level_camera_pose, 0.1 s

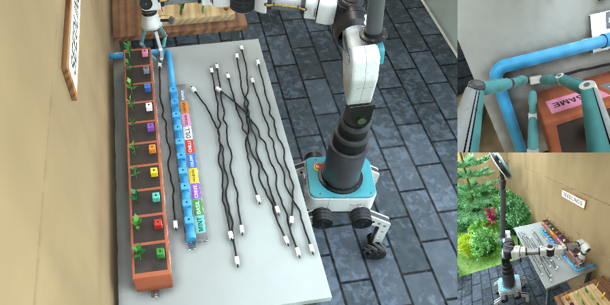R -288 1459 1656, 8 98 -16, -57 -8 -82, 23, tips 0 -18 200, 16 9 199, -16 7 200. Base. Camera 2294, 0 78 62, 100 0 0
R428865664508598484443492418023t500500500i500500500m500500500 B500500500

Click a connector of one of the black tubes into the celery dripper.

R429866664510598483441492419025t500500499m500507500
